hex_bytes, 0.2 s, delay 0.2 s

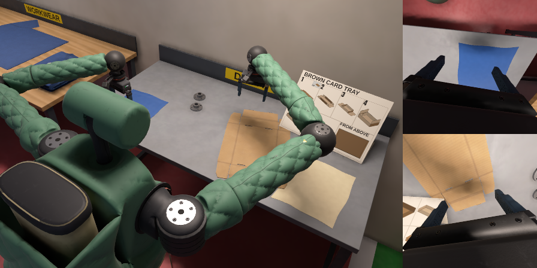R 256 868 1285, 0 100 0, -93 1 38, 110. L -357 887 1253, 0 100 -1, -77 0 64, 110. Base. Camera 1054, 1 65 76, 100 -2 0

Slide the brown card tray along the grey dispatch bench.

88E79981C80E80364C0007607658287FB7ED909000800800800
